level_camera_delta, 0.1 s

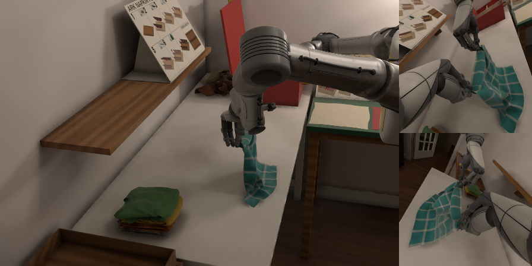R 146 691 1482, -3 100 -4, -64 -5 -76, 0, tips 18 46 134, 26 57 135, 7 55 137, -11 51 132. L 93 691 1307, -1 100 4, 30 4 -95, 0, tips 17 -44 134, 27 -55 136, 6 -52 135, -11 -51 131. Base. Camera 888, -2 45 89, 100 4 0

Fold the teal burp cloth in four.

R479520507500499501500t505539478i494480490m498484491r500501500 L478521507501494501500t506459477i491527486m500512493r500499500 B500500500
